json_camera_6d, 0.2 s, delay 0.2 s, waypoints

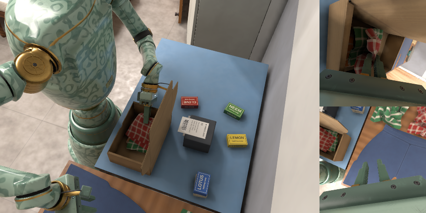R -194 276 781, 41 43 80, 25 80 -55, 24. L -54 56 1142, -11 98 19, -20 17 -96, 8. Base. Camera 1063, 0 -56 -83
{"right": {"position": [-0.194, 0.276, 0.781], "rotation": [0.877, -0.428, -0.217, 0.251, 0.795, -0.552], "gripper": 0.024}, "left": {"position": [-0.054, 0.056, 1.142], "rotation": [0.973, 0.144, -0.182, -0.205, 0.166, -0.965], "gripper": 0.008}, "base": [0.000, 0.000, 0.000]}

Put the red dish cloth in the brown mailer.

{"right": {"position": [-0.195, 0.277, 0.781], "rotation": [0.877, -0.428, -0.217, 0.251, 0.795, -0.552], "gripper": 0.024}, "left": {"position": [-0.055, 0.060, 1.148], "rotation": [0.993, 0.047, -0.112, -0.119, 0.182, -0.976], "gripper": 0.006}, "base": [0.000, -0.001, 0.000]}
